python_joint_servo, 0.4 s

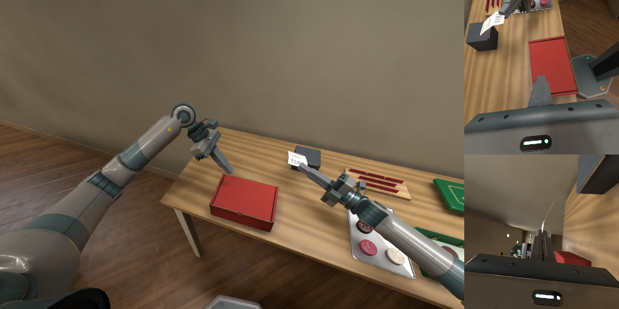R joints 21 53 -44 103 -4 23 -29, 624 -181 161, 57 82 10, -2 13 -99, 0. L joints 48 33 -39 107 -94 94 -40, 560 97 165, -9 -57 -82, -99 14 1, 0. Torso joints 787. Base. Camera 136 13 666, 71 12 -70, 17 -99 0
right.servo_j([0.366, 0.918, -0.768, 1.793, -0.072, 0.399, -0.504])
right.gripper.move(0.000)
left.servo_j([0.846, 0.578, -0.685, 1.866, -1.643, 1.646, -0.702])
left.gripper.move(0.000)
torso.move(0.787)
base.move(0.000, 0.000, 0.000)

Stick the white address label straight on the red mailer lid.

right.servo_j([0.191, 0.782, -0.716, 2.008, -0.127, 0.227, -0.667])
left.servo_j([0.846, 0.578, -0.685, 1.865, -1.644, 1.646, -0.702])
